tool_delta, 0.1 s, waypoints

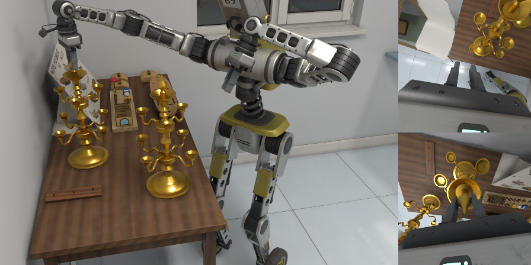R -480 543 1473, 0 100 0, -57 0 82, 31. L 86 536 1234, -42 88 -24, -25 15 96, 24. Base. Camera 1743, 0 50 87, 100 1 0

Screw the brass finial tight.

R500500499500500578469 L500500500500500500500 B500500500
